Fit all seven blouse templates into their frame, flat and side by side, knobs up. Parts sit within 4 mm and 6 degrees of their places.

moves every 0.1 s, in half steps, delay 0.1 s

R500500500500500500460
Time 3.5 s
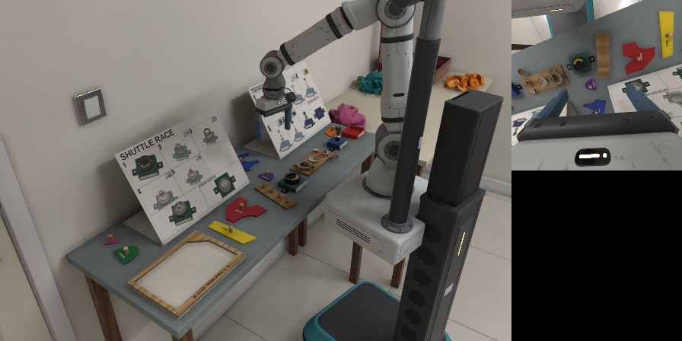C531 R513655570501600500423501437110e591553549

R507502510500500500460
R515506524500500500460
R528512549500500500460
R544520574500500500460
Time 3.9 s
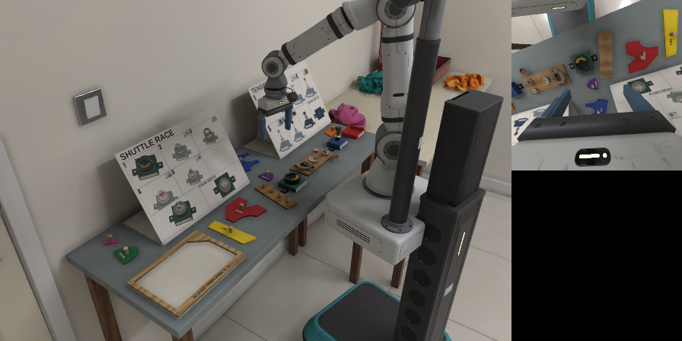C531 R515656573501600500423501437095e592553550

R556528591500500500460
R562532599501500502460
R564534603502500499463
R564534605502500499500
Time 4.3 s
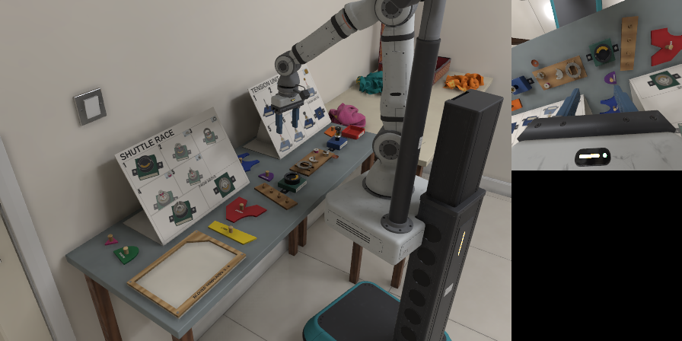C531 R527662593500600499423500437059e593553552

R564534605
R566534604
R564534605
R563534606
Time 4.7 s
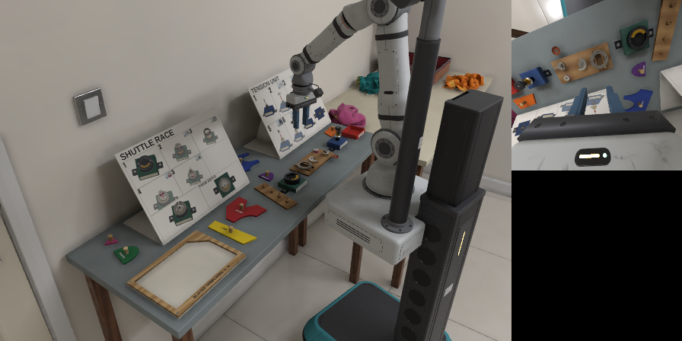C531 R540669615500600499423499437036e590554560

R564534605
R566534604
R566536604
R564536605
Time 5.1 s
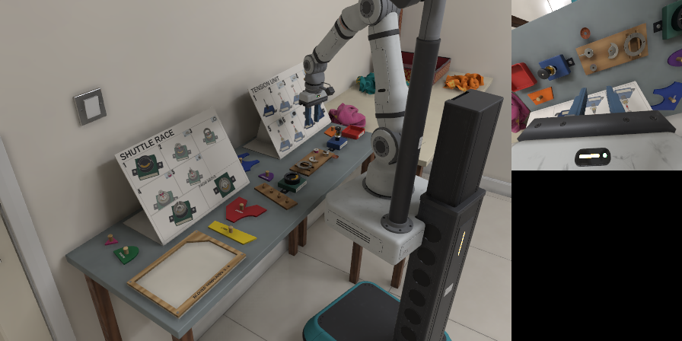C531 R554676637500600499423499436036e588558574

R563534606
R564534603
R564536603
R564538603
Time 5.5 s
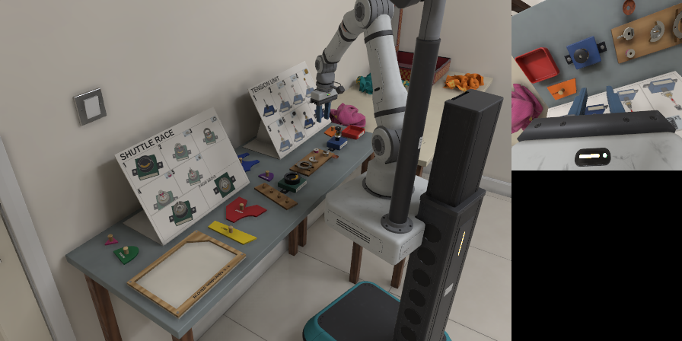C531 R567684659500600499423499436036e588564591

R559538598
R553536590
R542534569
R529530546
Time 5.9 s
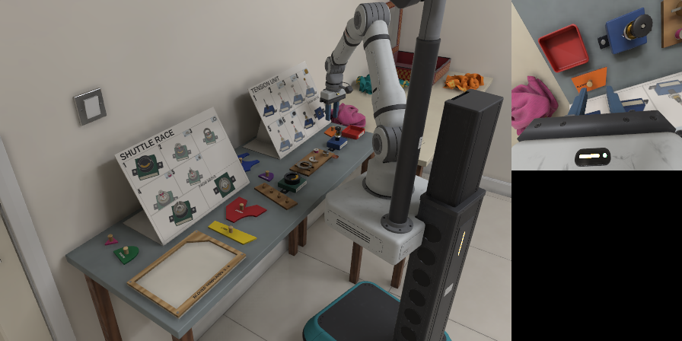C531 R580692679500600499423499436036e592574607

R516522526
R505516511
R501510502
R500504500
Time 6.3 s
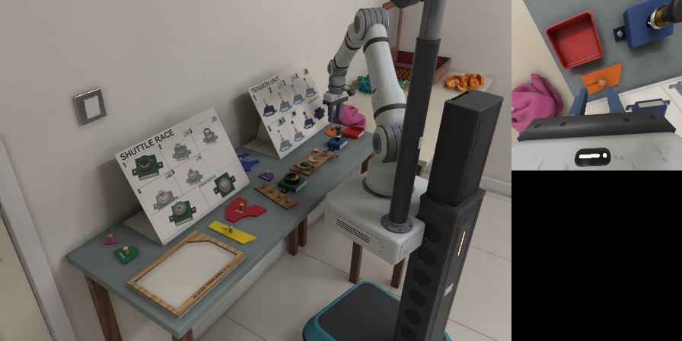C531 R582696684500600499423500436036e593579614

R500500500
hold
hold
R494506492
R491514484
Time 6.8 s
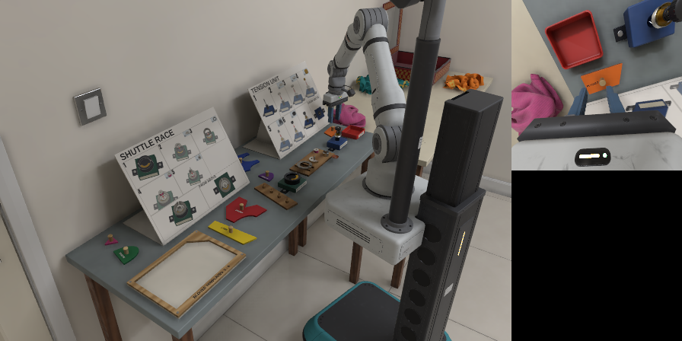C531 R582697684500600500423500436036e593579614

R492526488
R498536495500500500492
R501532497
R501520497
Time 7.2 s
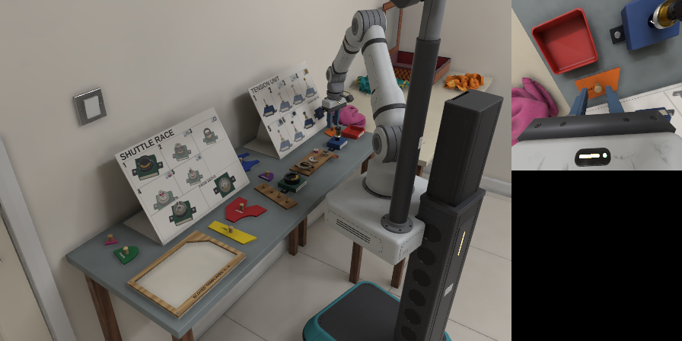C531 R581703682500600500423500436029e592581615

hold
hold
R501500502500500500480
hold
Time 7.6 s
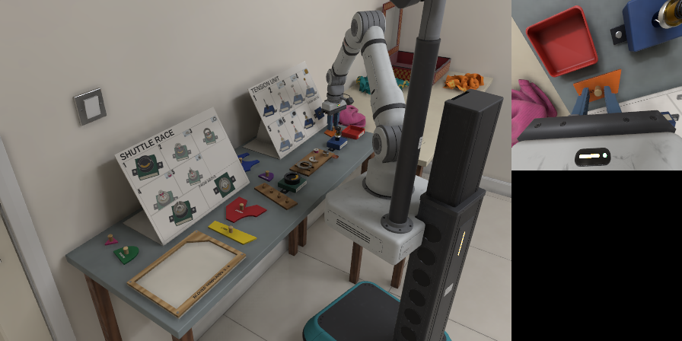C531 R581704682500600500423500436023e592582616

hold
hold
hold
hold
R500480500
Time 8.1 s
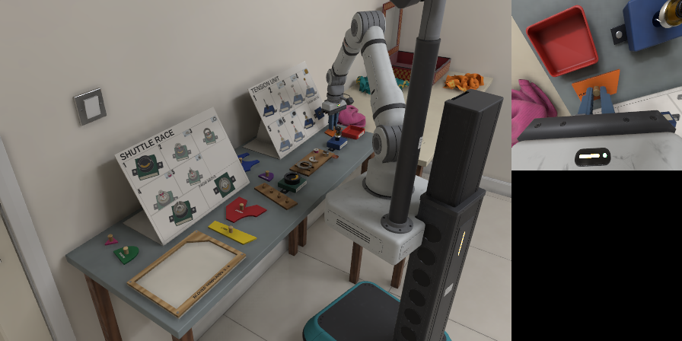C531 R581705682500600500423500436013e592582617

R499458498
R495428489
R489408474500498500500
R481404447500490500500
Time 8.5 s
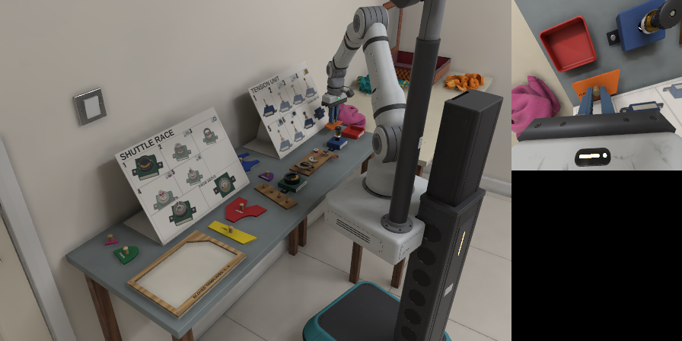C531 R580693680500600500423500436013e593578612

R476414421500484500500
R481432399500480500500
R493450387498476501500
R505466388498478501500
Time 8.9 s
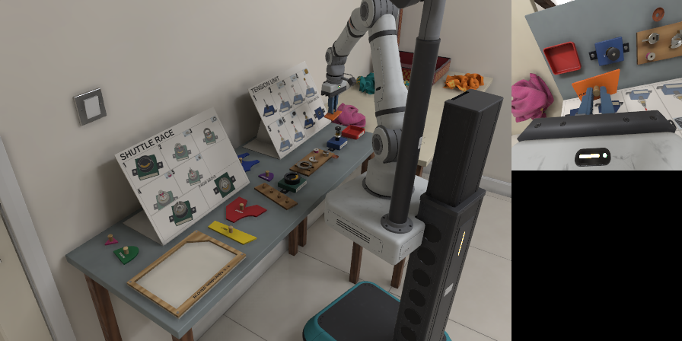C531 R577677662500600501431501427013e593564593

R510478399498482501500
R509488422500488500500
R509494446499492498500
R505498467
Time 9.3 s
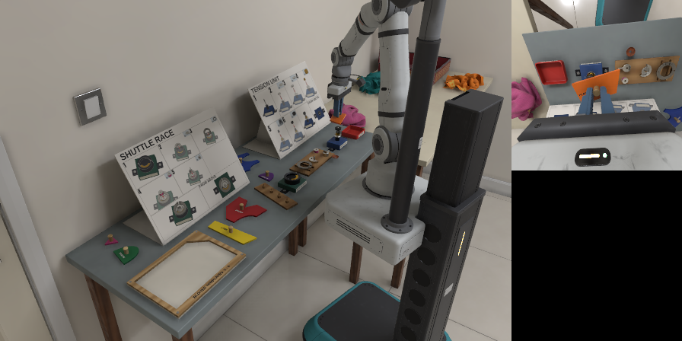C531 R578672643500600501440501420013e596557574

R503500481
hold
R501500497
hold
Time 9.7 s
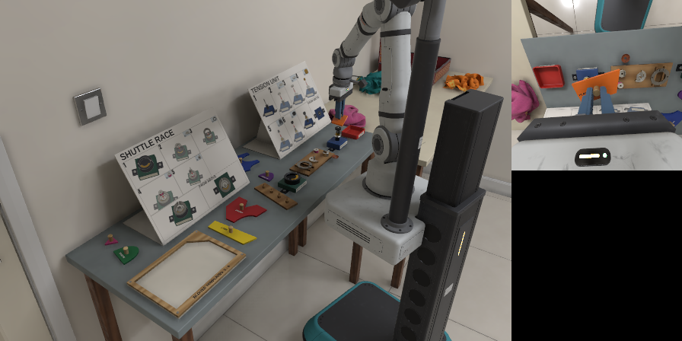C531 R579672639500600500441500419013e597555570

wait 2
B500500503
B500500509
B500500518
B500500529
R497500499 B500500538
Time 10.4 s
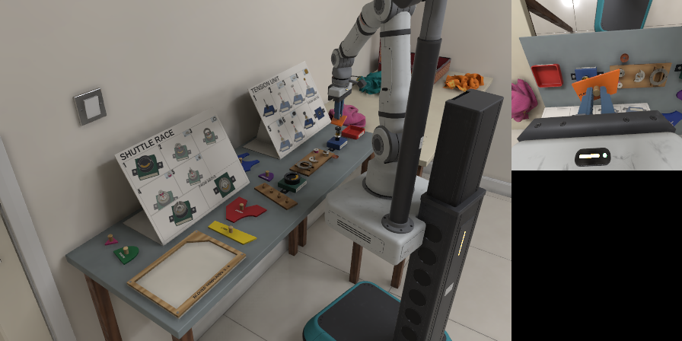C531 R577672639500600500443500418013e597555570

B500500546
B500501556
B500501564
B500501572
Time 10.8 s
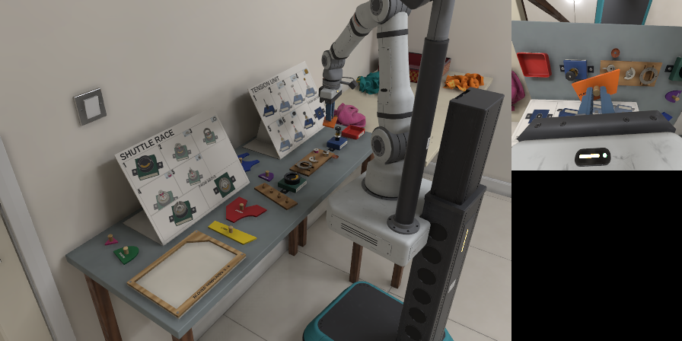C531 R567672635500600500451500413013e594555569

B500502579
R497500499500498500500 B501502587
B501503594
B500504599
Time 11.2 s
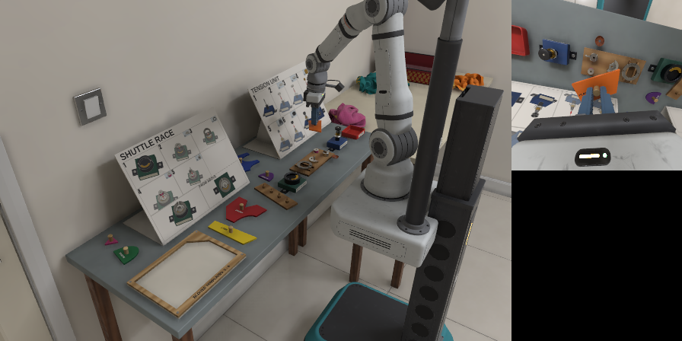C531 R551672626500600500467500406013e589555566

B500504605
R502498499 B501506609
B501507611
B499506614
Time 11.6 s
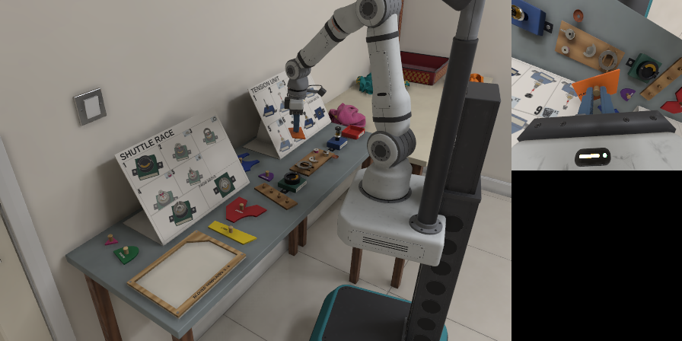C531 R532672611500600500489500401013e583555560

B501509615
B501511613
R497502497500500500500 B499508615
B500511616
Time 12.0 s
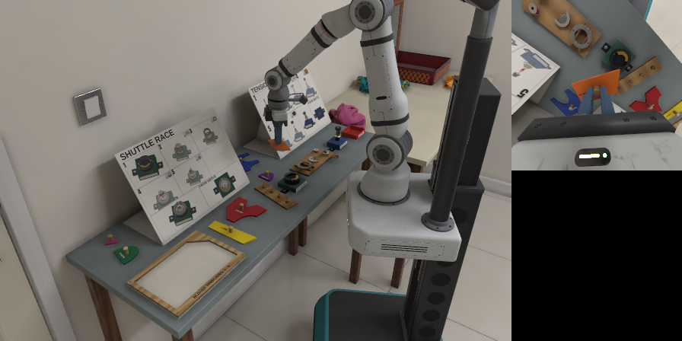C531 R516673589500600501515500401013e578555553

B502515611
B500512610
B502513612
B507519598
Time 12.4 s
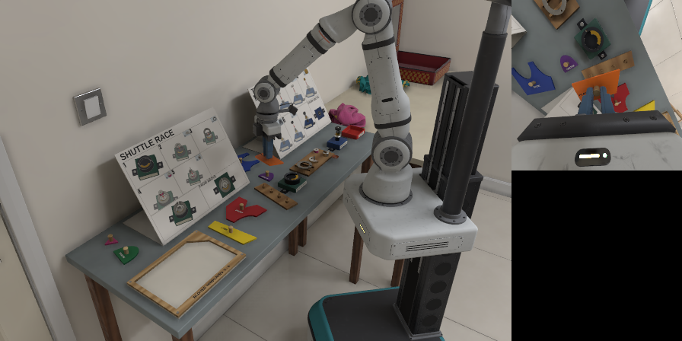C531 R507672563500600500541500409013e576555545

B504513579
B501510575
R504496514 B501514573
B499514575
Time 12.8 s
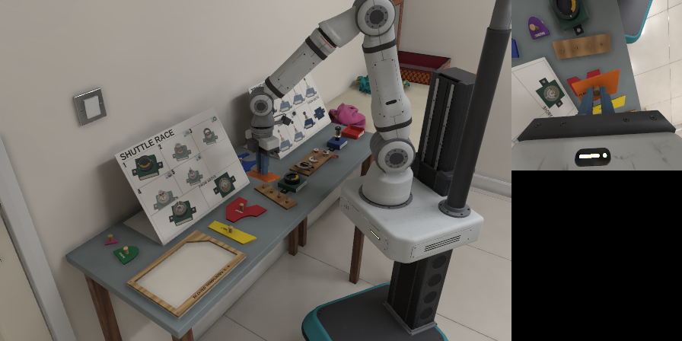C531 R502672536499600499561499421013e573555534

B497513579
B501517571
B501518559
B498514549
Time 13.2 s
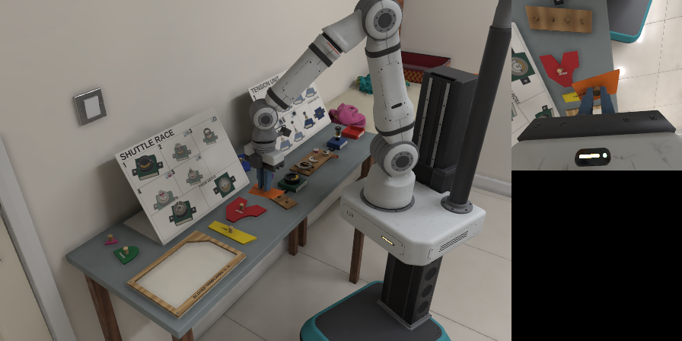C531 R503672514500600500575500433013e574555526

B498516545
R501500497 B498518541
B496517536
B496518530
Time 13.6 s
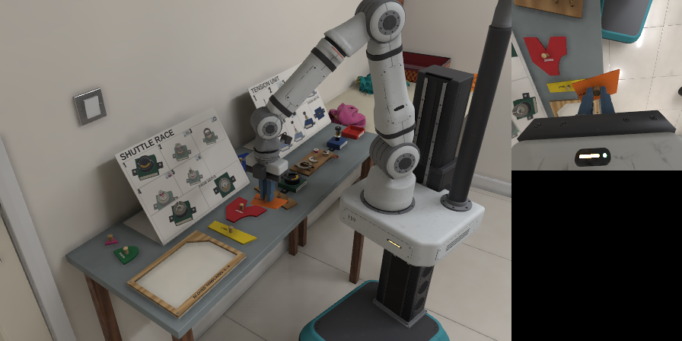C531 R505673503500600500581500441013e574555522

B496519522
hold
R500500504500502500500 B501519508
B509519505
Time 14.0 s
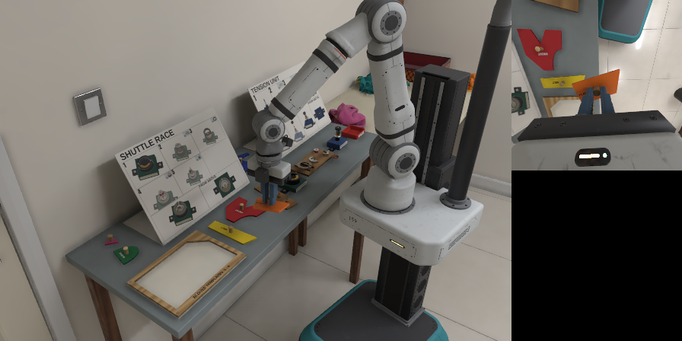C531 R506672499500600500584500445013e574555521

B519518494
B527516484
R496500502 B534516482
B540515482
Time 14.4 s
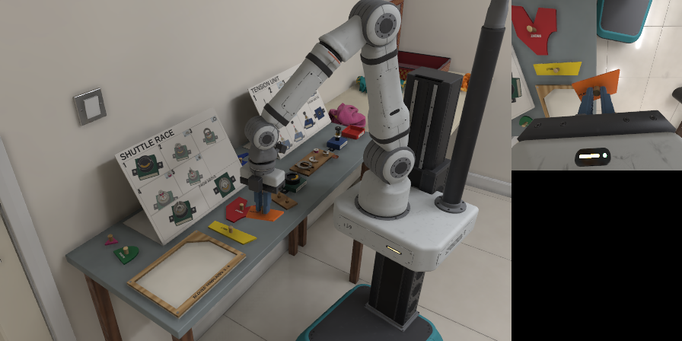C531 R500672488500600500585500447013e569555513

B543514482
B544514482
B544513482
B541512482
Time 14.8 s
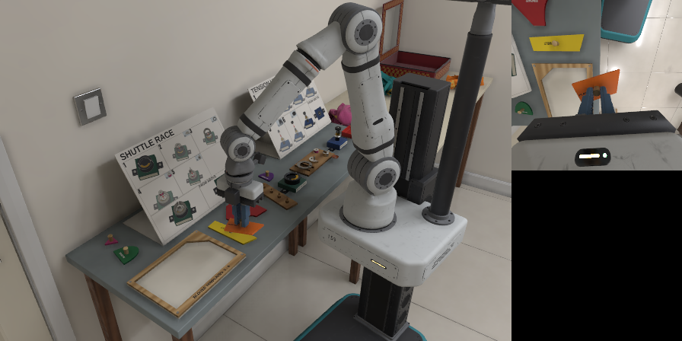C531 R485672474500600500585500447013e555555500

B535512482
B527512482
B519512481
B509512481
